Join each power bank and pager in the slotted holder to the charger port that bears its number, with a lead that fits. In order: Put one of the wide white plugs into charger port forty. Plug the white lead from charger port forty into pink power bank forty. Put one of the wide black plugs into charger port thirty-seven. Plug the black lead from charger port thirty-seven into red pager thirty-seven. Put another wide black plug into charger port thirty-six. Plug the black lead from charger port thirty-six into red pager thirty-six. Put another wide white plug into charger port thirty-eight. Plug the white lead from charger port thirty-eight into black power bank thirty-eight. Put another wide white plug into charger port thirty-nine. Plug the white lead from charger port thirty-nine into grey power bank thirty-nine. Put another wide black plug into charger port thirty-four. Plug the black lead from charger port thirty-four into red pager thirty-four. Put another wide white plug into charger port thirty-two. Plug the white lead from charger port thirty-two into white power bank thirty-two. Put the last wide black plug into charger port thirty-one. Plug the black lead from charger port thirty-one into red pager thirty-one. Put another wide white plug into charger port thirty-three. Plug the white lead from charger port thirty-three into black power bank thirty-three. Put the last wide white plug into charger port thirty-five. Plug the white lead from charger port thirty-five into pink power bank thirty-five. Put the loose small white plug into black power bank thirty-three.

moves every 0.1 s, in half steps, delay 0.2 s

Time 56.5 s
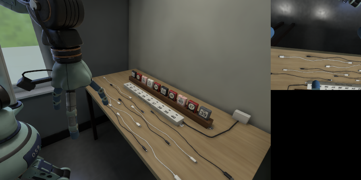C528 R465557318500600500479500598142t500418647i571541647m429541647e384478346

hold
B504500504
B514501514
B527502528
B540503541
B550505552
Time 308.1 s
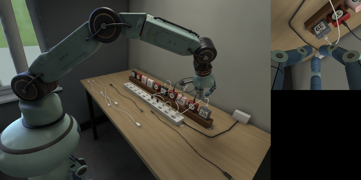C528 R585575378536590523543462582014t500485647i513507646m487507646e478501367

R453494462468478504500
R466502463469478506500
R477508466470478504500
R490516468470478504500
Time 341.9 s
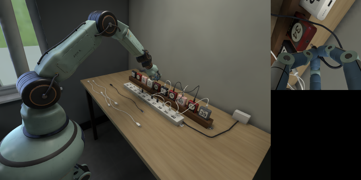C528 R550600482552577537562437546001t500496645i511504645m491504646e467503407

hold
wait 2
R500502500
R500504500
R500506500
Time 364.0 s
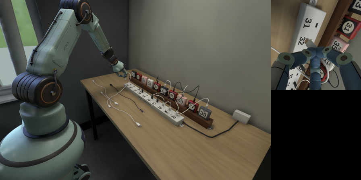C528 R490604497550579535570439537000t500493647i507503647m493503647e440494415

R547540507498494490500
R517514503
hold
hold
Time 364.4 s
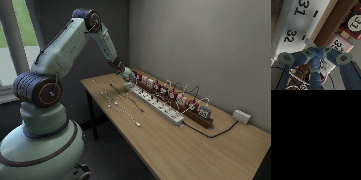C528 R501613498554576537563435542000t500493647i507503647m493503647e445501420

hold
R510510501501496499500
R517516500503494497500
R513516498
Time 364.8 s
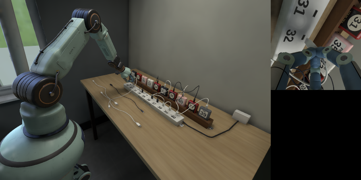C528 R502613498554575538562434543000t500493647i507503647m493503647e446502420

R504510499
R501506499
hold
hold
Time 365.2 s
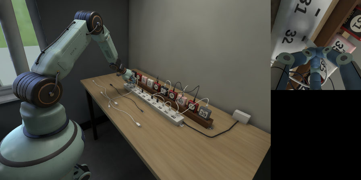C528 R504616498554574540561433543000t500493647i507503647m493503647e447504421

hold
R500502500
R500504500
R500506500
R500506500
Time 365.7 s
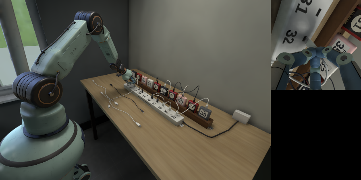C528 R504616498554574539561433543000t500493647i507503647m493503647e448504421

R500506500
R500506500
hold
hold
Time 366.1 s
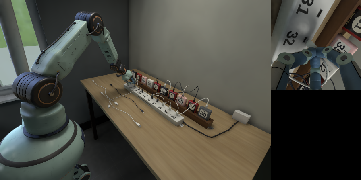C528 R504617498554574540560433543000t500493647i507503647m493503647e448504421

R500500500t500507497
R500496500
R499494499
R497496497
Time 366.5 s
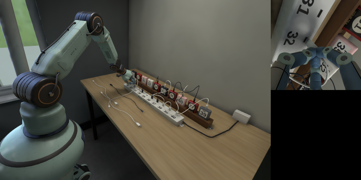C528 R504617498554574539561433543000t500493647i507503647m493503647e448504421

R497502500
R499506501
R500506500
R500506500
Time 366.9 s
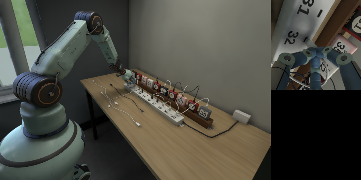C528 R503617498554574539561433543000t500493647i507503647m493503647e447504421

hold
R500504500
hold
hold
R499502499
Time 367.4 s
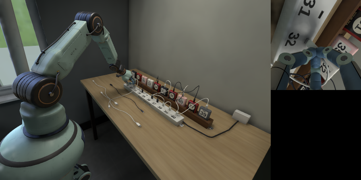C528 R503617498554574540561433543000t500493647i507504647m493503647e447504421

R496502499
R496506499
R496512499
R496518499
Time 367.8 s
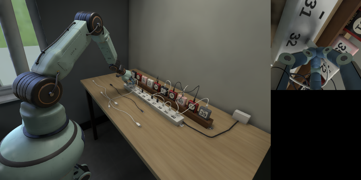C528 R503617497554574540560433543000t500493647i507504647m493504647e447504421

R496520499m509495495
R497522497
R500522497
R500522497
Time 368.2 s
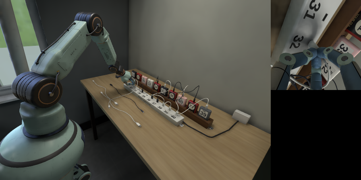C528 R502619497555574540560432542000t500495647i507506647m493506648e447505422

R499522499
R497522500
R499520504
R500520506t500501500i492493496m507492496
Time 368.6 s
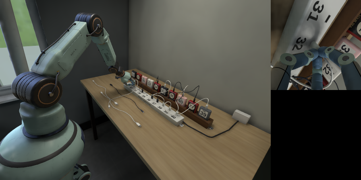C528 R501620496555573540560432542002t500497646i509508648m492508648e447506422

R503518506
R503516503t500501499
R504510501t500501499
R504502501
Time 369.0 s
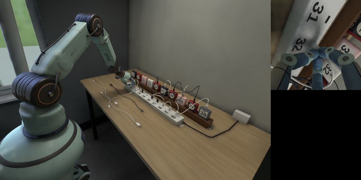C528 R501620497555573540560432542002t500497646i508508648m491509649e447506423

R503496503
R503492503
R503492503499500501500i493495496
hold
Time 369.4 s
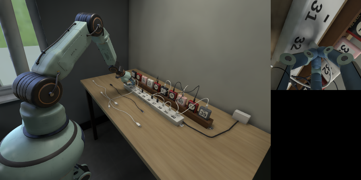C528 R502619497554574539560433543000t500495646i507505648m492505648e447505422

hold
Rt500507496i488493493m512493493
R500502500t500508496i487492492m513492492
Rt500509495i487491491m514492491
Rt500509495i486491491m514491491
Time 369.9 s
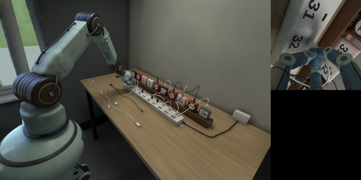C528 R502619497554574539561433543000t500495646i506505648m493505648e447505422

Rt500510495i485490490m515491490
Rt500511494i484490489m516490489
hold
Rt500506496i489493492m511493492
Rt500497499i499498497m501499497
Rt500491500i506502499m494503499
Rt500491501i507503500m494503500
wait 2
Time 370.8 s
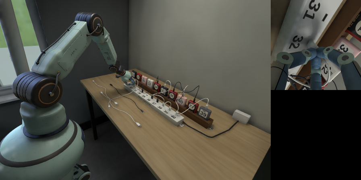C528 R502619497554574539561433543002t500492645i508505646m492505646e447505422

Ri501501500
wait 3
R497498497
R496494496
R490486493
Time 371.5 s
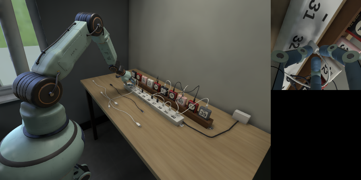C528 R502619497554574539561433543014t500485647i513508647m487507647e447505422

R483480489
R476468482
R470458479497498500500
R473462479492496503500
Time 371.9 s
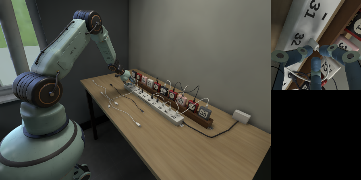C528 R500616496554574539561433543014t500485647i513508647m487507647e446502420

R480472483486492506500
R483476486483490506500
R484476487482488507500
R484480487482488507500
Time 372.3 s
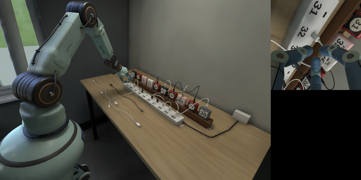C528 R494608491551578536560438550014t500485647i513508647m487507647e442493414

R483486486479488507500
R483490483477486509500
R483492480476484510500
R481494476472484512500
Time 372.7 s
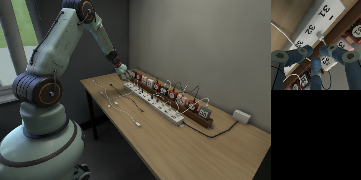C528 R490604488544585529558449564014t500485647i513508647m487507647e441490411

R480496475469482512500
R480500475469480512500
R480500475469482512500
R480502475469482512500
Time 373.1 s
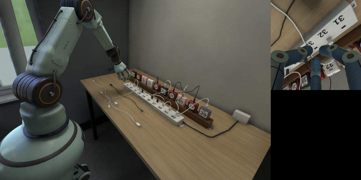C528 R486603483535592517553466577014t500485647i513508647m487507647e441490410

R481504476469480512500
R483506475469480512500
R481506473469482512500
R481504473472482512500
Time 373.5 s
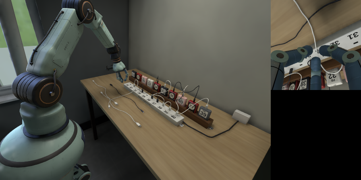C528 R481604476524597497541492591014t500485647i513508647m487507647e441492413

R483506475472482512500
R483506475469482512500
R483506475469482512500
R481508473469482512500
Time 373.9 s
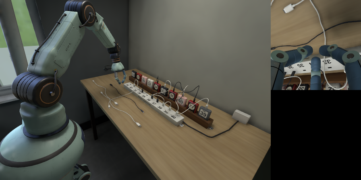C528 R478605471518597482530512595014t500485647i513508647m487507647e441495415

R481508473470482510500
R480510472470482510500
R479512470469482512500
R477516469469480512500
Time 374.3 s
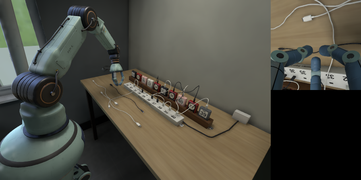C528 R474606465514592463515535592014t500485647i513508647m487507647e441500420

R477520469470482510500
R473530465470482510500
R469542458470482510500
R467558451475484509500
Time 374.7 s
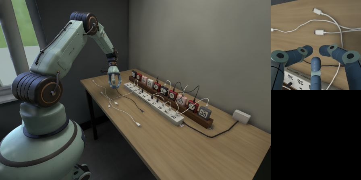C528 R468610456514581443497558581014t500485647i513508647m487507647e440507427

R466568449482488507500
R479546468490494504500
R493514490
hold
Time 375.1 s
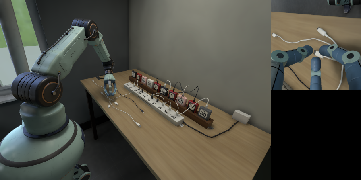C528 R461622446516571432485570570014t500485647i513508647m487507647e438514432

hold
R496528476
R491552455
R494546463
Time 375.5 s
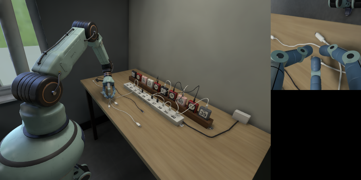C528 R461622446516571431485570569014t500485647i513508647m487507647e438514432

R500526486
R501516496
R499512499500498500500
R494506497500492500500
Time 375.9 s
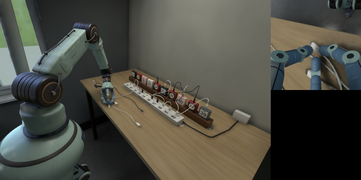C528 R459631439516571431485571569014t500485647i513508647m487507647e439516433

R491502497500484500500
R490502499500482500500
R489504497500482500500
R491502497500480500500
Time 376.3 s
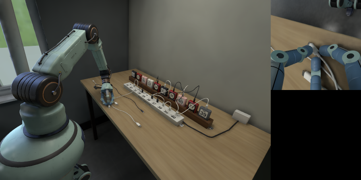C528 R459633438520571432480571568014t500485647i513508647m487507647e437516433

R493502499500482500500
R497502500500486500500
R501502499500490500500m500501500
R503504497500494500500i501501501
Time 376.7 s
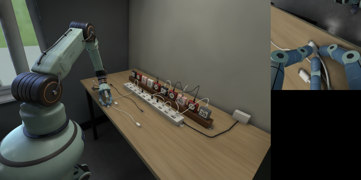C528 R457633438529571436471571565013t500485647i512507646m487507647e433515433

R501506499m499502500
hold
Ri502503501m499503501
Ri502504502m499504502
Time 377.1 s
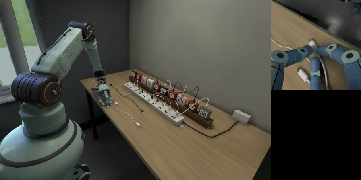C528 R457634438532571437468571563012t500485647i512506646m488506646e432514434

hold
R503504500500502500500i502505502m498505502
R503504503500514500500
R504502504500528500500i502506502
R506500506500534500500m497506502
R507500504500534500500i502506502
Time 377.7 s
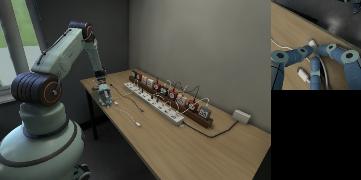C528 R457633438528571435472571565012t500485647i512505646m488506646e434516434

R506500503500528500500
R503502500500522500500i502506501
R503502497500514500500m496504502
R503504494m496503502
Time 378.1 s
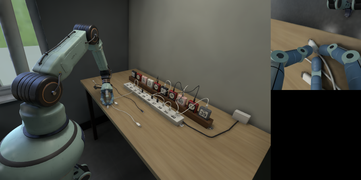C528 R458633439513571430487571569014t500485647i513507647m488508646e439518433

R503506494
R501508496i501504501
hold
R501508499i501504502
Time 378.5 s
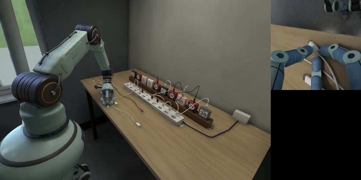C528 R458633438510571430490571570014t500485647i513508646m487508646e440518433

Rm496504503
hold
R501506496
R501504493
R501504490
R503506491i502505503
